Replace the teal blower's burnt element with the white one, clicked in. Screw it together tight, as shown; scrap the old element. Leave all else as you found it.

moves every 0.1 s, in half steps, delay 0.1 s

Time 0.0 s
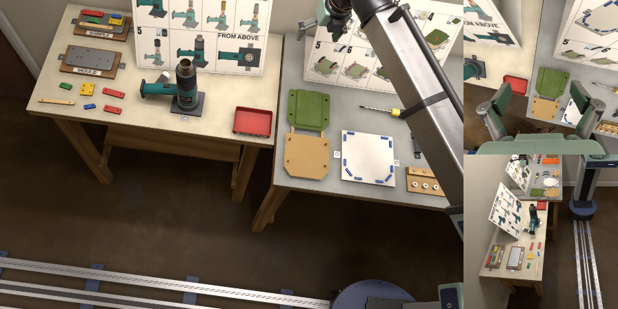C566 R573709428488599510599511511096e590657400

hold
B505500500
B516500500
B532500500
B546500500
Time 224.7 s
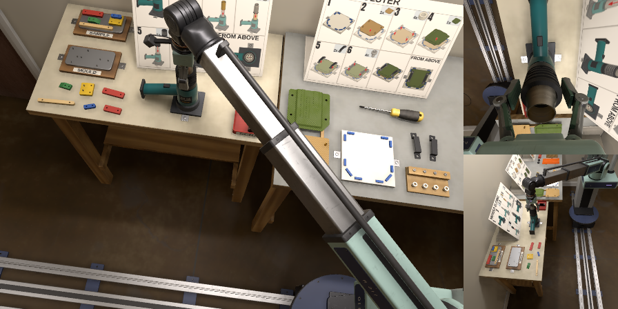C566 R483730408499600500490500600070e500679390

R500500500498336500500
R500500500500336500500
R500500500500336500500
R500500500500336500500
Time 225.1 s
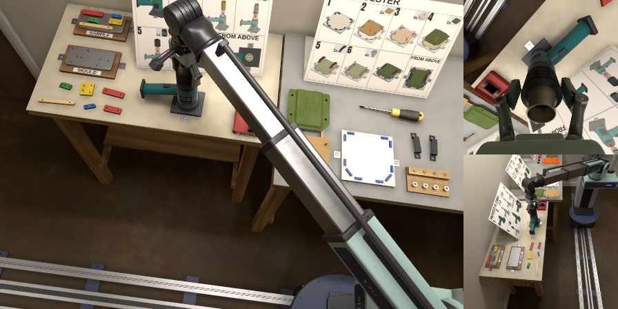C566 R483730408500600499423501563070e499679391

R500500500500336500500
R500500500500336500500
R500500500500336500500
R500500500500336500500
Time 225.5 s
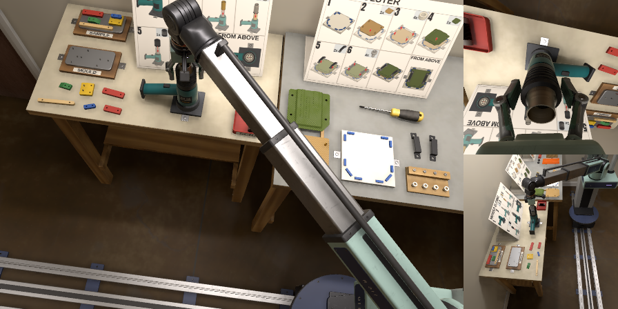C566 R483730408500600499402500479070e499679390

R500500500500336500500
R500500500500336500500
R500500500500336500500
R500500500500336500500
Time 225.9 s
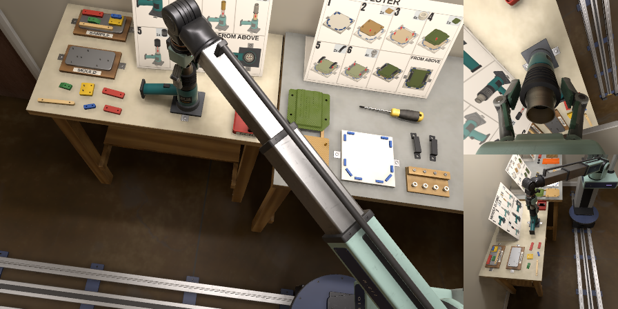C566 R483730408501600500455500410070e499679390

R500500500500336500500
R500500500500336500500
R500500500500336500500
R500500500500336500500
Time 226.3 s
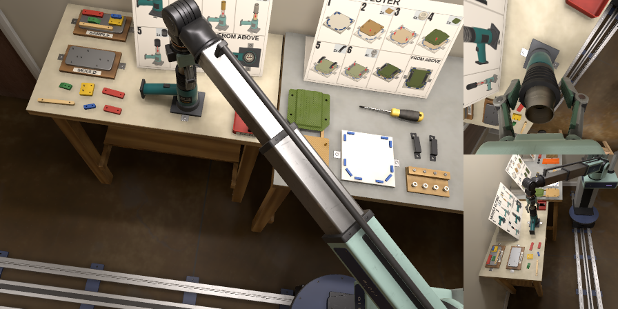C566 R483730408501600500552500415070e499679390

R500500500500336500500
R500500500500336500500
R500500500500336500500
R500500500500344500500
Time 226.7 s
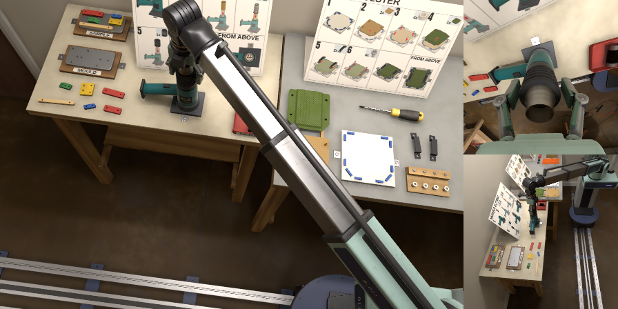C566 R483730408500600501597500477070e499679389

R500500500500384500500
hold
hold
hold
